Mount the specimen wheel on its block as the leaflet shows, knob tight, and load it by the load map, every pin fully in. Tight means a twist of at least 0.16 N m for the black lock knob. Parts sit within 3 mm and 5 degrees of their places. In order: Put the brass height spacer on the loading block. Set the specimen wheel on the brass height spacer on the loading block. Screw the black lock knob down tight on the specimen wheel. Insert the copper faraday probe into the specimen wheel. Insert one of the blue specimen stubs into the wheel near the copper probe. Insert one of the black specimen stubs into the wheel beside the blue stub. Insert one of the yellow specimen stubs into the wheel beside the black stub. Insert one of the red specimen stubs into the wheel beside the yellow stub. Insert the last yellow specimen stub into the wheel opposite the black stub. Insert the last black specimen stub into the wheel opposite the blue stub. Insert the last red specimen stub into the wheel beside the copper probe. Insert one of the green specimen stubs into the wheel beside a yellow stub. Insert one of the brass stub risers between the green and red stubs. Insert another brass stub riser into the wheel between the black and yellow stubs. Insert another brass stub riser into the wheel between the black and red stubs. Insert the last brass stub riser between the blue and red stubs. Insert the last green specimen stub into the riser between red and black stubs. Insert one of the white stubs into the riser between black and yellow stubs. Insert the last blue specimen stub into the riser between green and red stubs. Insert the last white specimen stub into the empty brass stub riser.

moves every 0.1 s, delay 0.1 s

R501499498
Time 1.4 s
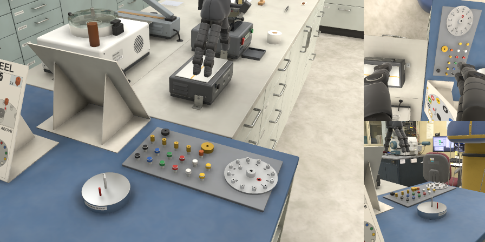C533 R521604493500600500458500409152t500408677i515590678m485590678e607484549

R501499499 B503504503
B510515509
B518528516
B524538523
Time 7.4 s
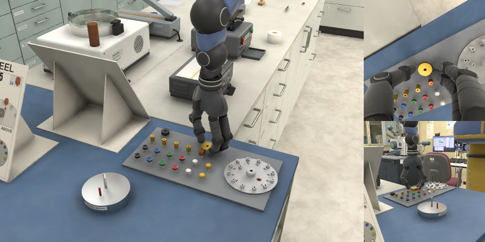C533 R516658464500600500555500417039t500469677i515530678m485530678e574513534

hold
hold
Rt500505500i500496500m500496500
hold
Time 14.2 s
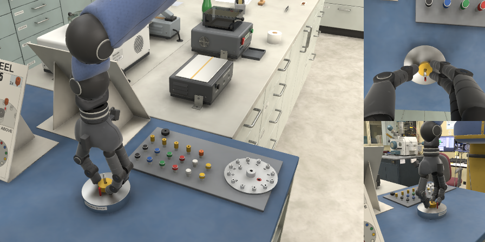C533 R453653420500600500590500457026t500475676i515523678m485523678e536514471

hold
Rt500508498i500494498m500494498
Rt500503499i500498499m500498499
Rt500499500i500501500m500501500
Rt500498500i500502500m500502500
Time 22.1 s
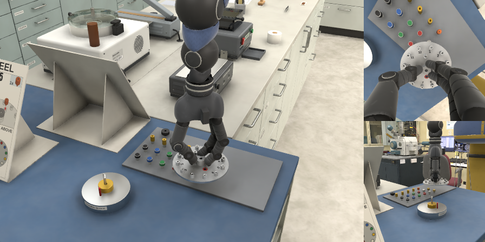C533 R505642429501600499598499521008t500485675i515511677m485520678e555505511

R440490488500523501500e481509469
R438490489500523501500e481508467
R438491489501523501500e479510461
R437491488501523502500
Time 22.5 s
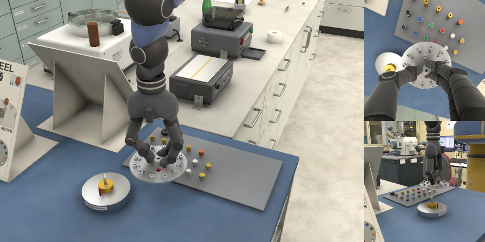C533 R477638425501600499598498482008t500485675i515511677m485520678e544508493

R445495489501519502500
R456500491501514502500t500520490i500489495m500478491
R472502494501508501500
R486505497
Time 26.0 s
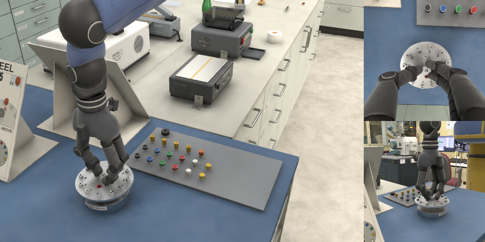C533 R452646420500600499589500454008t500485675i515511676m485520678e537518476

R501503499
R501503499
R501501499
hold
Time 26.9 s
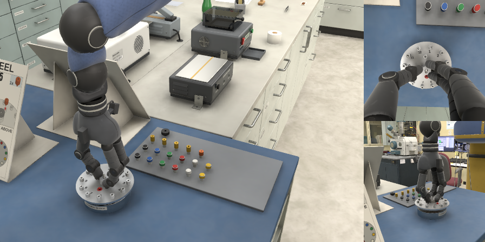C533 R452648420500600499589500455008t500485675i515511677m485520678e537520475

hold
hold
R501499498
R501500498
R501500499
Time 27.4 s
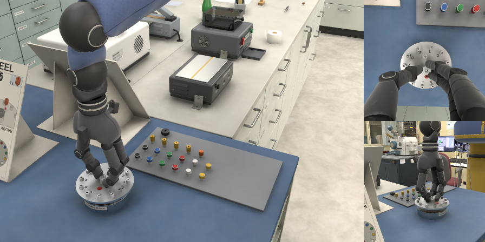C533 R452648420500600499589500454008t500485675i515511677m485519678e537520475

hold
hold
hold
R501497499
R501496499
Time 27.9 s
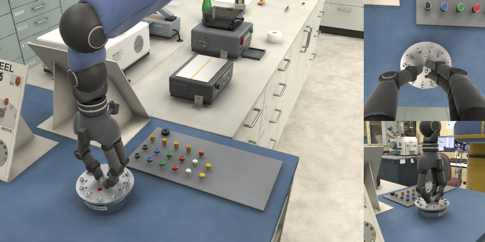C533 R452648420500600499589500454008t500485675i515511677m485519678e537520475

R501496499500498500500
R501497498500497500500
R501499498
R501500498
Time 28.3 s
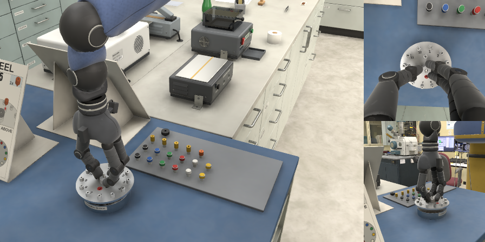C533 R452648420500600499590500457008t500485675i515511677m485519678e537519475

R501500499
hold
hold
R501497499
R501496499
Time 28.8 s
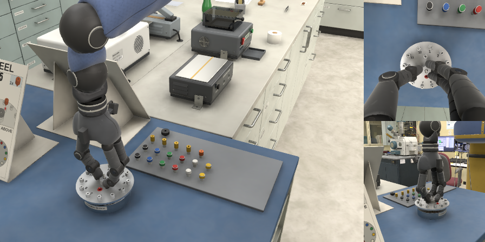C533 R452648420500600499590500457008t500485675i515511677m485519678e537520475

R501496499500503500500
R501497499500506500500
R501499499
R501500498
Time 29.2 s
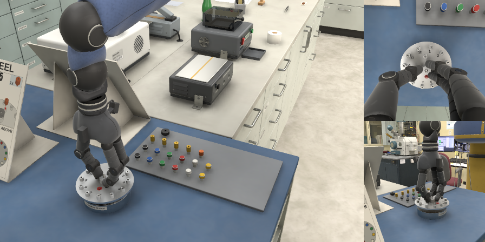C533 R452648420500600499588500453008t500485675i515511677m485519678e537520476

R501500498i500491497m500476489
hold
hold
hold
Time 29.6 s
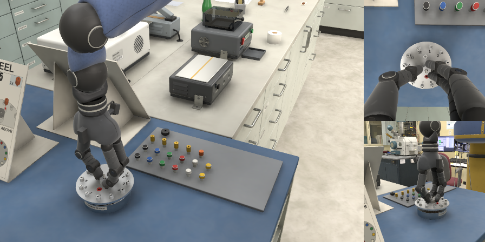C533 R452648420500600499588500452008t500485675i515511677m485519677e537521476

R501497499
R501496499
R501496499501495500500
R501497499501491500500
R501499498500493500500
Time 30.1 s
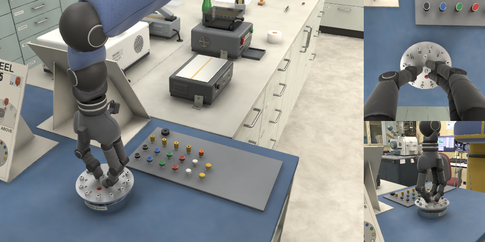C533 R452648420500600500589500454008t500485675i515511677m485519677e537520475

R501500499
hold
hold
hold
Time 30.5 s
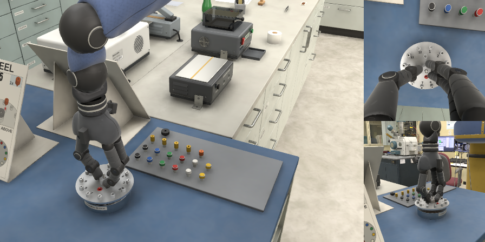C533 R452648420500600500592500460008t500485675i515511677m485519677e537520475

R501497498
R501496498500501500500
R501496499500506500500
R501497499500511500500
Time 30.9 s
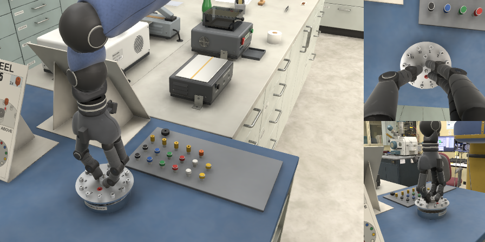C533 R452648420500600500591500458008t500485675i515511677m485519677e537519475

R501499499500509500500
R501501499
hold
hold
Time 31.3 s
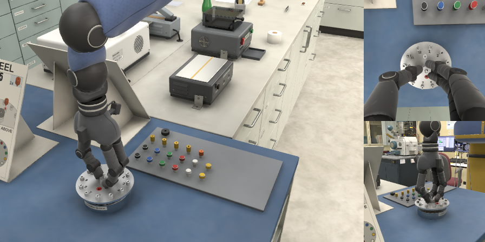C533 R452648420500600499586500449008t500485675i515511677m485519677e537521476

hold
Rt500510496i500496498m500487495
Rt500499500i500499500m500499500
Rt500499500i500502500m500501500
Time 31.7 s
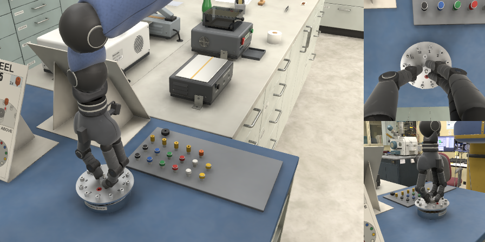C533 R452648420500600499586500449009t500484676i515511677m485520678e537521476

Rt500498500i500503500m500502500
R501499498t500497500i500504500m500503500
Rt500494500i500510501m500504500
Ri500512501m500505500
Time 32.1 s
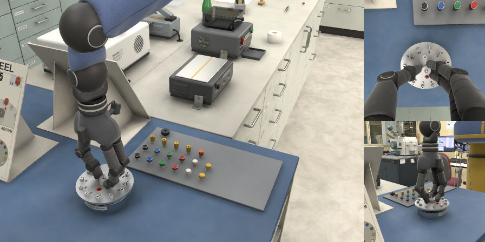C533 R452648421500600499586500449015t500481676i515514677m485523678e537521476

Rt500496501i500512501
Ri500504500m500501500
Rt500498500
Rt500498500i500498500m500498500
Rm500497500
Rt500501500m500499500
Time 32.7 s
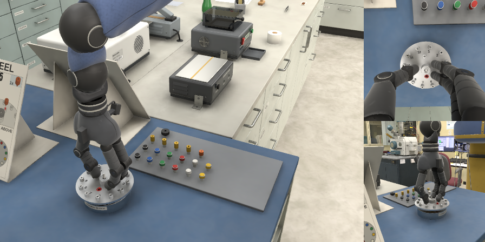C533 R452648420500600499586500449027t500475676i515524678m485526678e537521476

Rt500505499i500497499m500497499
Rt500508497i500494498m500495498
R501496499t500506498
R501491499t500495501i500502501m500501501
R502483502500497500500
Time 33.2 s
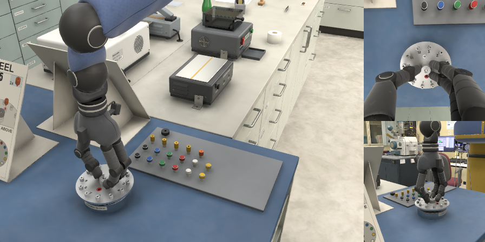C533 R452648420500600499586500449016t500482674i515519677m485522677e537521476

R505476506500493500500t500494502
R514475519500487500500
R525482536500482500500
R534492551500477500500e521479547
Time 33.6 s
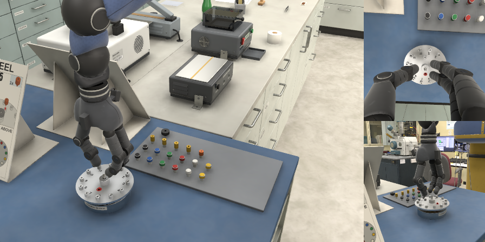C533 R455640424500600500591500458026t500475676i515523678m485524678e539514482

R537498557500474499500
R537503558500473499500
R537508558500473499500
R534507559500473500500
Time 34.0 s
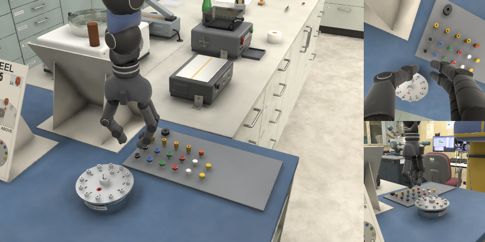C533 R469639447500600500600500494026t500475677i515523678m485524678e550506504

R533508561500474499500e530490539
R527510556500477499500e525492530
R521513548500481499500
R513513533500488500500
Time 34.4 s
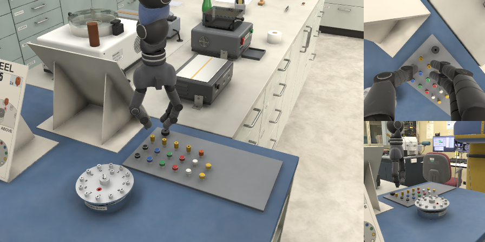C533 R483644473500600500595500531026t500475677i515523678m485524678e563501521

R507515516
R502511504
R501505498
R501500498
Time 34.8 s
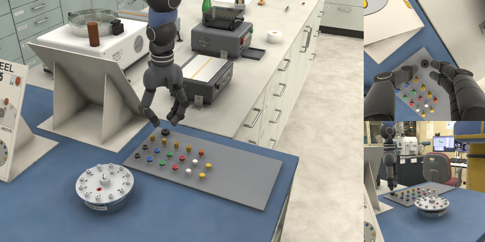C533 R486649482500600499591500541026t500475677i515523678m485524678e566503525

hold
hold
hold
hold
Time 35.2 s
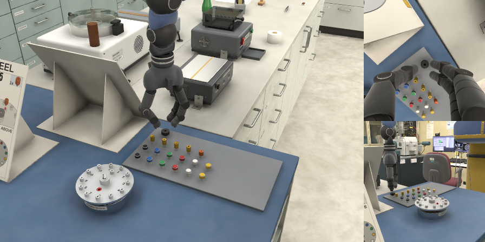C533 R486650482500600500591500541026t500475677i515523678m485524678e566503526

R499503499500499500500
R499507499
R499513499500499500500
R500516499
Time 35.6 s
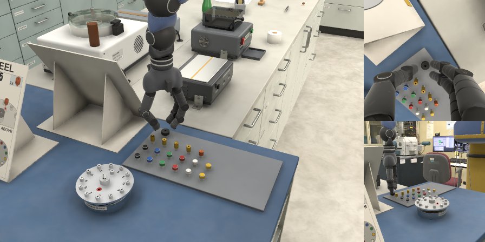C533 R485652482500600499591500542026t500475677i515523678m485524678e566505525

R500514499
R500508499
R501502498
R502500498
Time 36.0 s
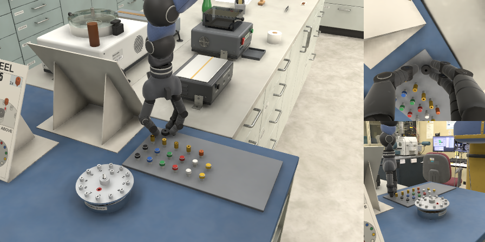C533 R485658482500600499591500542026t500475677i515523678m485524678e565509524

hold
hold
Rt500505500i500495500m500495500
hold
Rt500505500i500495500m500495500
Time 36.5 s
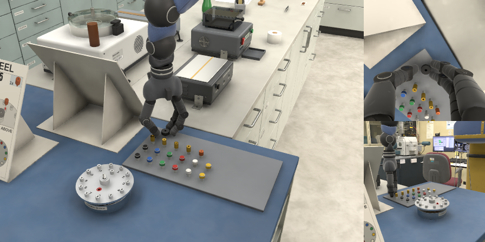C533 R485658482500600499591500542025t500476677i515523678m485523678e565509524

Rt500505500i500495500m500495500
Rt500502500i500495500m500499500
Rt500500499i500495500
R501499499t500503499i500498499m500497499
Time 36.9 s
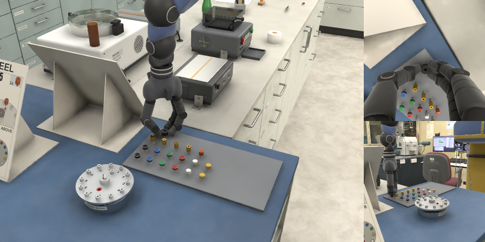C533 R485658482500600499591500542015t500480677i515517679m485518678e565509524

Rt500508497i500496498m500494498
Rt500512496i500493497m500491497
Rt500509497i500495498m500493498
Ri500494498
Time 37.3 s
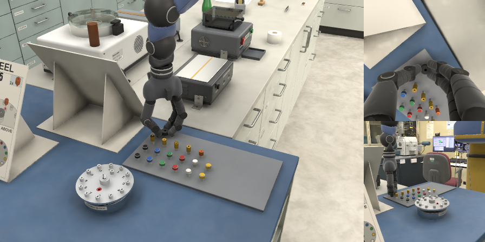C533 R485658482500600499591500542012t500482676i515516678m485517678e565509524

hold
Rm500493497
Rm500492497
Rt500508497
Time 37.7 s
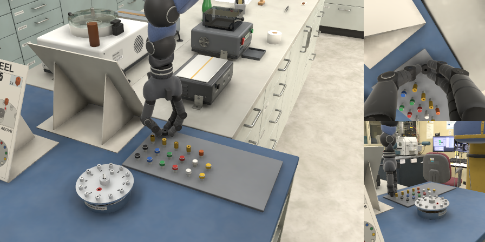C533 R485658482500600499591500542012t500482676i515516678m485517678e565509524

R501496499t500509497
R501492499i500493497
R501484498501499500500
R501474496501498500500m500492497
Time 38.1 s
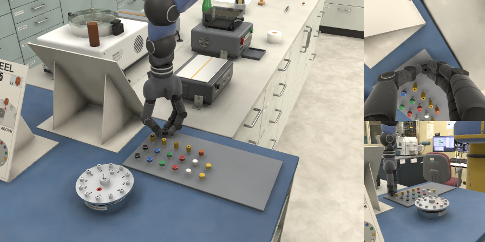C533 R485657482500600499591500542012t500482676i515516678m485517678e565508524

R502471485500491500500t500510496e498480496
R505475466500480500500e490479486
R503481453500473500500m500491497e482482476
R497485449500469499500t500511496i500492497
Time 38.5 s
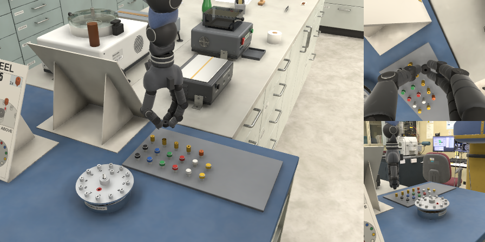C533 R486647475500600500583500555012t500482676i515515678m485517678e564500523

R490487452500468499500e479496472
R484488455500469500500e480504473
R479489459500469500500e479501469
R475489461500469500500e476496461
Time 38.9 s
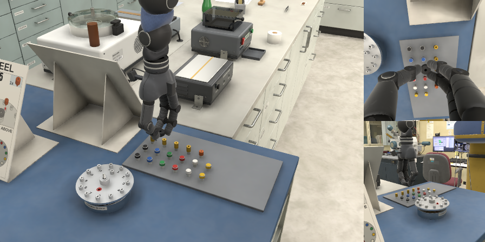C533 R482641455500600500551500586011t500482676i515515678m485517678e556496511

R471490463500469500500e475495456
R468492463500469500500e478506461
R467494463500469500500e479509460
R467496463500469500500
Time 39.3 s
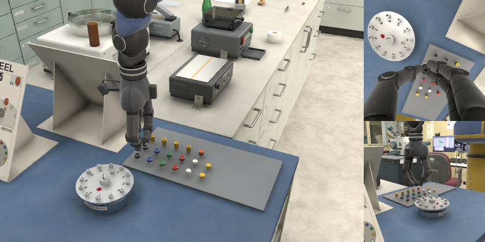C533 R470638440501600500507500600011t500482676i515515678m485517678e546494494

R468497461500470501500
R472499461500473501500
R480501469500481501500
R489505480500491501500
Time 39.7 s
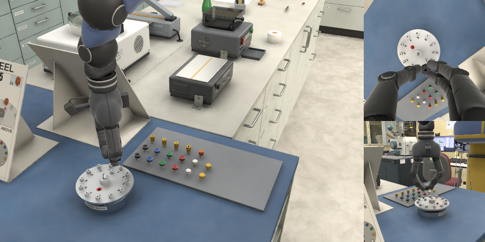C533 R457638424501600500464500593011t500482676i515515678m485517678e538495474

R496506492
hold
R501500499
hold
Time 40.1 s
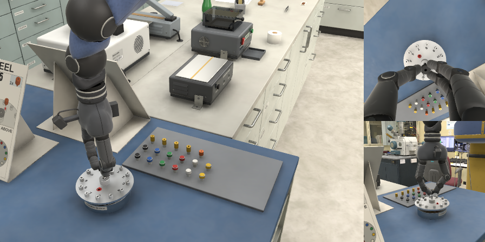C533 R453640419500600500457500590011t500482676i515515678m485517678e535497468

hold
hold
R501499499500499500500
hold
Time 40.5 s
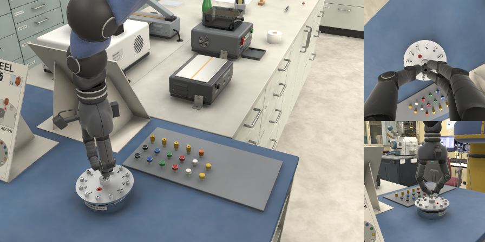C533 R453640419500600500457500590011t500482676i515515678m485517678e535497468

hold
hold
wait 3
R500500498
R499501498
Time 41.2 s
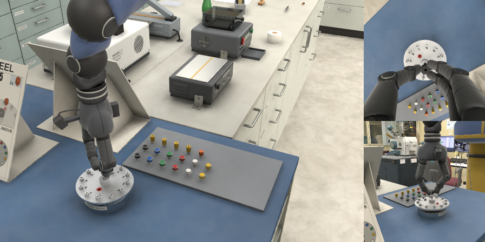C533 R454640419500600500456500590011t500482676i515515678m485517678e535497468

R500502498
R500502498
R501502498
R501502498
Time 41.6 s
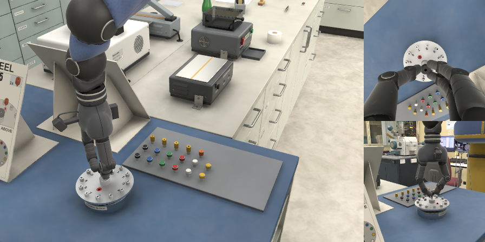C533 R453641419500600500456500590011t500482676i515515678m485517678e535498467

R501502499
R500503499
R500502499
R501502499
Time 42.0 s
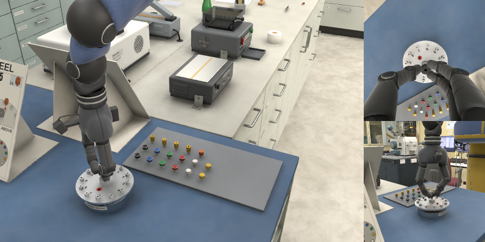C533 R453643419500600500456500590011t500482676i515515678m485517678e535499467

Rt500510496m500490496
hold
hold
R501499499
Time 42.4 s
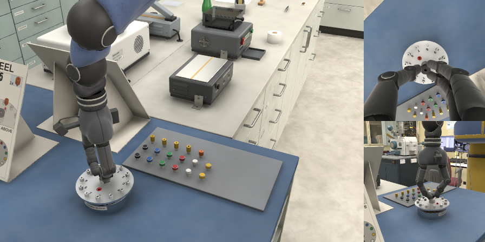C533 R453644419500600500456500590011t500482676i515515677m485517678e535500467

R500500499500504500500
R500500499500522500500
R500500499500541500500i500494498
R500500499500550500500
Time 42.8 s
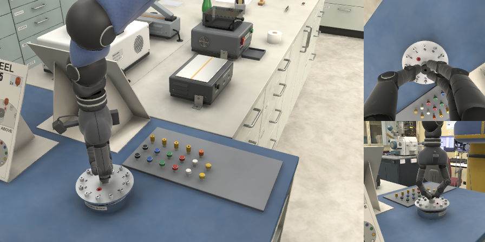C533 R453644419500600500476500597011t500482676i515515677m485517678e535501468

R500500499500552500500
R500500499500553500500
R500500499501553500500
R500500499501553500500
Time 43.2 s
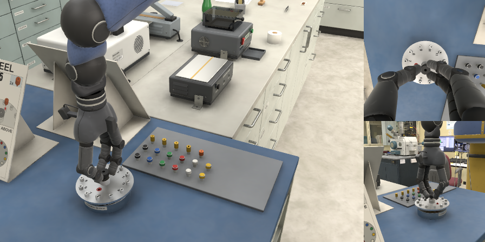C533 R452644419500600499550501587011t500482676i515515677m485517677e536511473

R500500499500553500500
R501500500500553500500
R501500500500553500500
R501500499500553500500
